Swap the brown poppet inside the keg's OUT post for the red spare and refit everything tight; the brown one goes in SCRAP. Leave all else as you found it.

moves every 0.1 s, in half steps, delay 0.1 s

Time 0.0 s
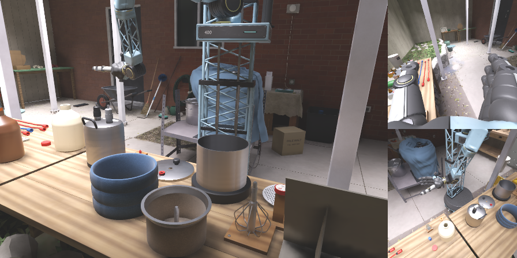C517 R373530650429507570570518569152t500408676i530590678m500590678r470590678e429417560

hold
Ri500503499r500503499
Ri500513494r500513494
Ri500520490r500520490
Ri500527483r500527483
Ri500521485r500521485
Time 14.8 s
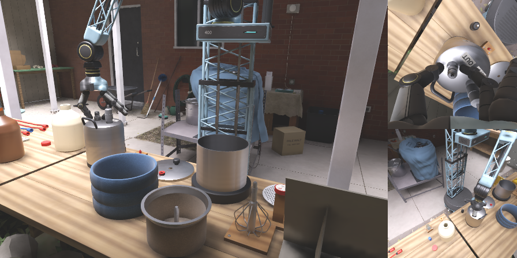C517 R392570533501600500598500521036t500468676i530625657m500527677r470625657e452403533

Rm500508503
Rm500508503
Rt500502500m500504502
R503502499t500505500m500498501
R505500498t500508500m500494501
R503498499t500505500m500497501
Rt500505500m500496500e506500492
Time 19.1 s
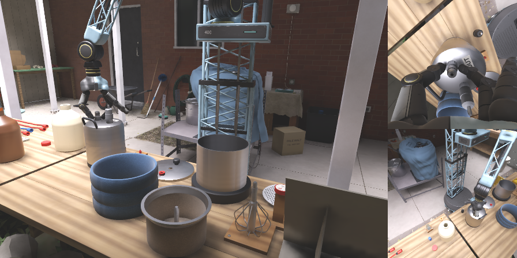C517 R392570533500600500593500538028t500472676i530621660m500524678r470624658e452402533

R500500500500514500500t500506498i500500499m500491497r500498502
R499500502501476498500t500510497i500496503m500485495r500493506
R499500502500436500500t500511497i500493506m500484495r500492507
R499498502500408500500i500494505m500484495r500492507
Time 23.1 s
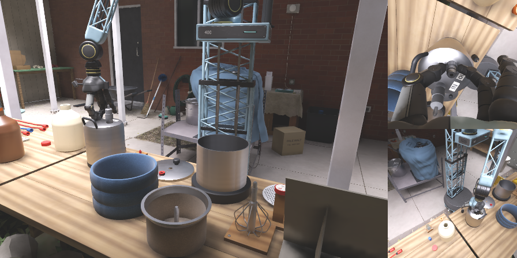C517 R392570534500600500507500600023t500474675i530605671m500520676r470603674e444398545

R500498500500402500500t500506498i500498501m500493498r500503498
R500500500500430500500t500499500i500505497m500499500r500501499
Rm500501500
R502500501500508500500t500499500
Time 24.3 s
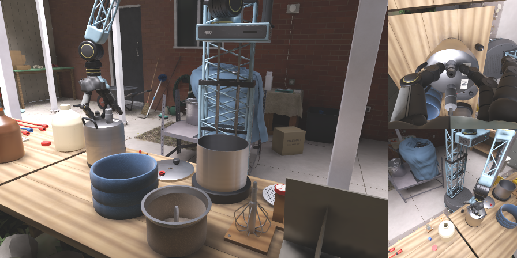C517 R393570534500600500572500570032t500470676i530618662m500526678r470609669e450400537

R501500498502598501500t500504500
R500500500502570501500t500501500i500501499m500498499r500508493
R500500500500534500500t500505498i500497503m500493497r500503497
R499500502500494500500t500509497i500493506m500487495r500498501e493494510
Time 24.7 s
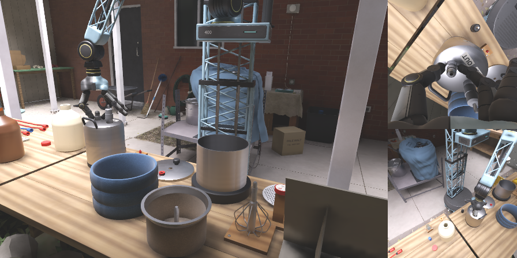C517 R393570533500600500597500524026t500472676i530624658m500522677r470619662e455404530

R499500502500456500500t500510497i500493506m500486495r500494504
R501498503500424500500t500511497i500492506m500485495r500495504
R501498503500402500500i500492506r500497502
R499498502500390500500t500511497i500492506r500499501
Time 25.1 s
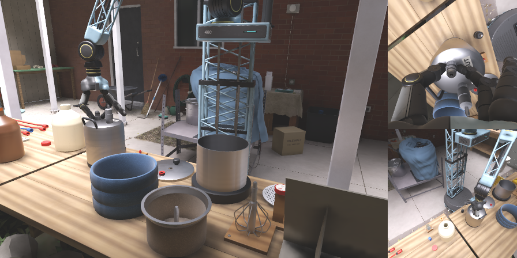C517 R393570534500600500581500558023t500474675i530615665m500520677r470610669e452402534

R499498502498386499500i500492505
R499498502498386499500i500493504r500497502
R499498502500386500500i500495503r500498501
R500498500500384500500i500494503e469490552
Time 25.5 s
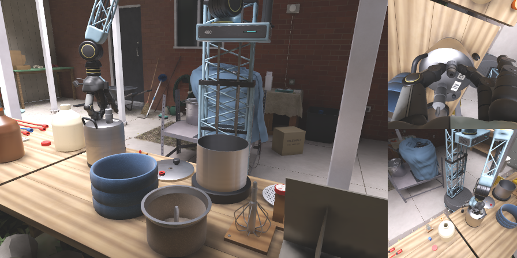C517 R392570534500600500513500599023t500474676i530606671m500520677r470608670e445398543

R500500500500394500500t500507498i500496502m500490497
R500498500499422497500t500501499i500501499m500497499
R500500500499452497500t500499500i500504498m500500499r500501500
R500500500500478500500t500499500m500501500
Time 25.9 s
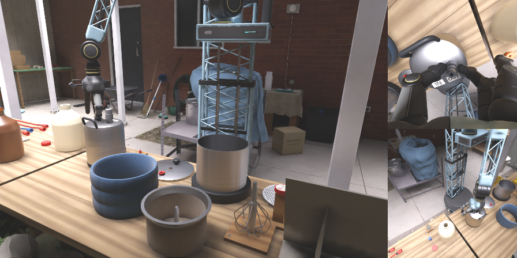C517 R392570534500600500447500585025t500473676i530604672m500521677r470608670e439397553

Rt500499500
Rt500499500m500501500
Rt500497500m500502500
R502500501498506499500m500502500
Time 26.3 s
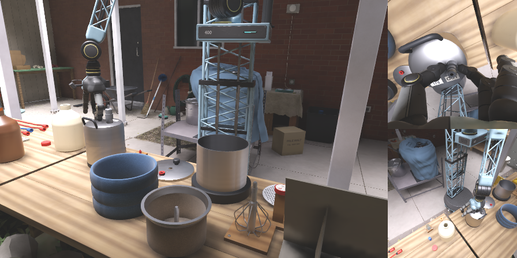C517 R392570534500600500444499583028t500472676i530606671m500523677r470608670e440397553

R502500501500520500500i500503498m500503500r500503498
R500500500500542500500i500511493m500503500r500509493
R501500498500574500500i500514490r500512491
R503500499500602500500i500511491m500502501
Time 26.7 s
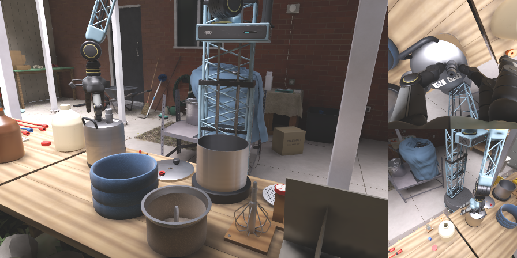C517 R392570534500600500471500596034t500470676i530616664m500526677r470614666e441397550

R503500499500614500500r500509493
R503500499502616501500i500503497e531508453
R501500498502614501500r500505496
R501500498502612501500t500502500i500509492m500497500
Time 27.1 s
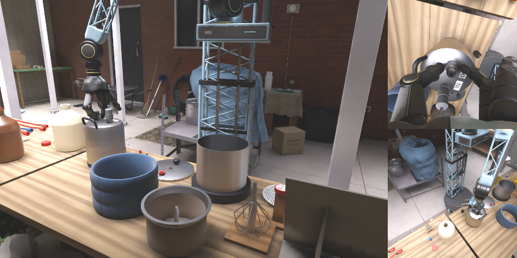C517 R392570534500600500542500591035t500470676i530615665m500528678r470621661e446399543

R501500498502610501500t500505500m500495500
R501498498500602500500r500502498
R500498500500578500500t500501500m500498500r500501499
R499500502502548501500t500503499i500504497m500495498r500498501
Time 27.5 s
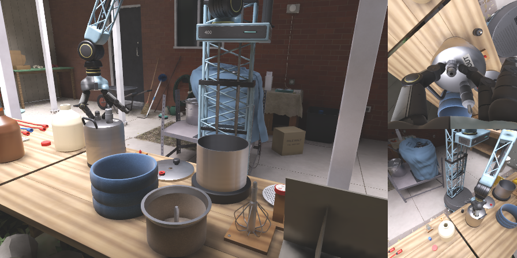C517 R393570533500600500593500537028t500472676i530620661m500523678r470624657e453402533

R502502501502510501500t500507498i500500499m500489496r500494505
R503500499500474500500t500511496i500495504m500484494r500493506
R502500501500436500500i500492506m500486495r500492506
R499500502500408500500t500512496i500492506m500486495r500492506
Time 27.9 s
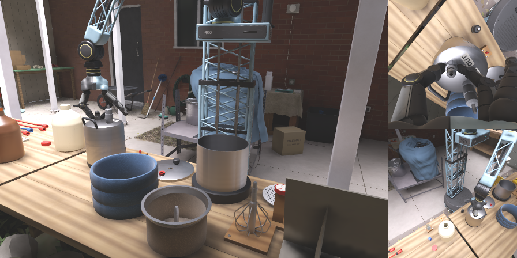C517 R393570533500600500593500537023t500473675i530618663m500520677r470619662e454403531

R499498502500392500500i500492506r500492506
R501498503498386499500i500492505r500492505e460482556
R500498500498386499500i500492505r500492505
R500498500498386499500i500493504r500492505
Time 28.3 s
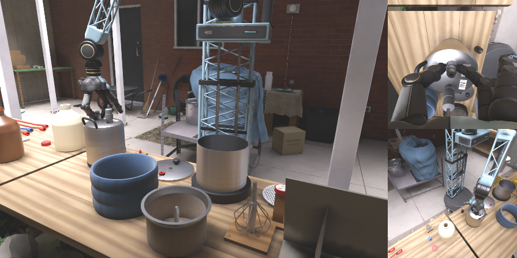C517 R392570534500600500541500591023t500474675i530608670m500520677r470608669e448400539

R500498500500384500500i500493504m500485495r500492505e466490553
R500500500500386500500t500509498m500487496
R500498500498410499500t500504499i500500499m500495498r500500499
R502498501499440497500t500499500i500504498m500500499r500505497
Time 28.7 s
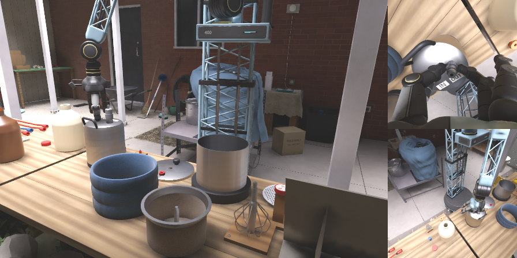C517 R392570534499600500462500592023t500474675i530600674m500521677r470600674e442397549

R502500501500482500500m500501500
R502500501500520500500t500499500
R503500499500562500500t500499500
R502500501500594500500t500498500m500502500
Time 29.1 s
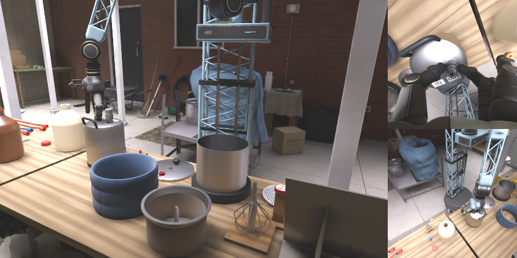C517 R392570534500600500457500590027t500472676i530605672m500523677r470605671e440397552

R501500498500612500500t500497500
R501500498500616500500e527510455
R501500498502616501500t500499500i500505496m500503500r500506496
R500500500502614501500t500501500i500520485m500501501r500519486
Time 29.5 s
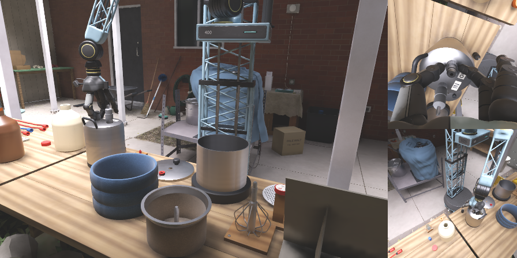C517 R392570534500600500534500594031t500470676i530605672m500524677r470606671e445398543

R501500498502610501500t500504500m500498501
R501498498502606501500t500505500e532518456
R501498498502588501500
R500500500500564500500t500502499i500500499m500496498r500501500
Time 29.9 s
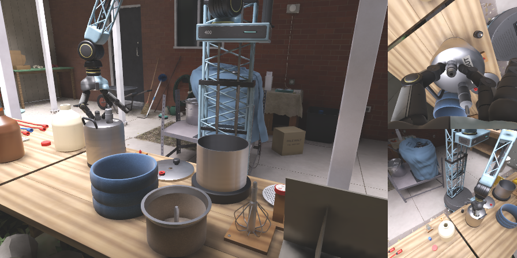C517 R393570533500600500591500542028t500472676i530624657m500523678r470623658e452402533

R503502499500526500500t500505498i500496503m500490496r500494505
R501500503500488500500t500509496i500493506m500485494r500493506
R501500503500448500500t500510497i500492506m500486495r500490508
R501498503500418500500t500511497i500492506m500486495r500494505
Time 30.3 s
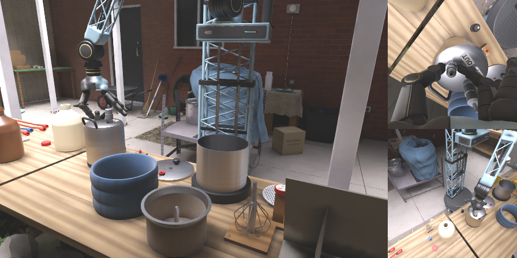C517 R393570533500600500595500532023t500473675i530620661m500520677r470616665e454403530

R501498503500398500500i500492506r500495503
R499498502500388500500i500492505r500497502
R499498502498386499500i500492505r500497502
R499500502498386499500i500492505r500495503
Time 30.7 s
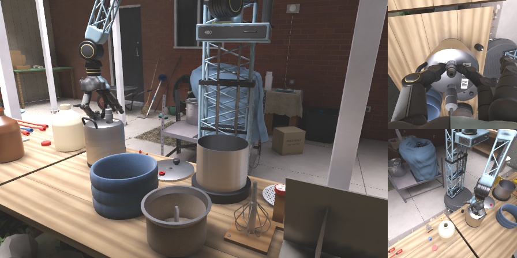C517 R393570534500600500539500592023t500474675i530608669m500520677r470609670e447399540

R499500502498386499500i500492505r500497502
R499498502500384500500i500492505r500497501e466490553
R500498500500398500500t500506498i500498501m500492497r500499500
R500500500500428500500t500501500i500504497m500499500r500501499
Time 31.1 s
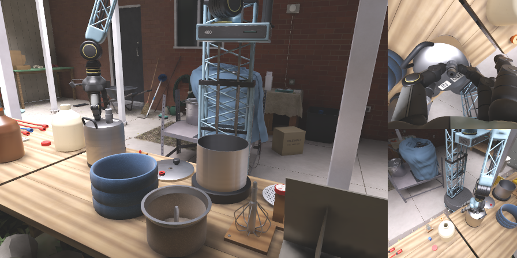C517 R392570534500600500461499592023t500474675i530600674m500521677r470604672e441397550

R500500500498458499500t500499500m500501500
R500500500498482499500r500502499
Rt500499500i500502499
Rt500498500m500500499
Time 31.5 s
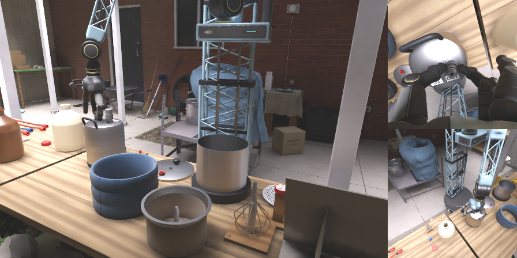C517 R392570534500600500444500583026t500473675i530605671m500523677r470606671e439397553

Rt500497500m500502500
R500498500500508500500m500502500
R500498500500524500500t500499500
R500498500502550501500i500506496m500503500r500506496
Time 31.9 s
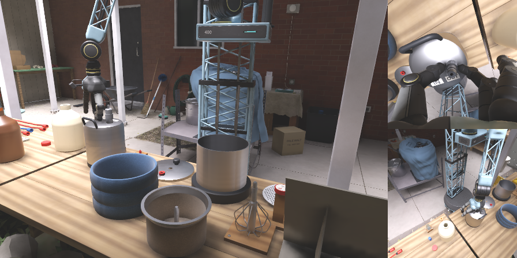C517 R392569534500600500450500587031t500470676i530605671m500524677r470607671e440397552

R503500499502582501500i500512492m500503501r500512492
R501500498500604500500i500515490r500513490
R501500498500614500500i500512491m500502501r500510492
R500500500500614500500t500499500i500507494r500507494e531512453
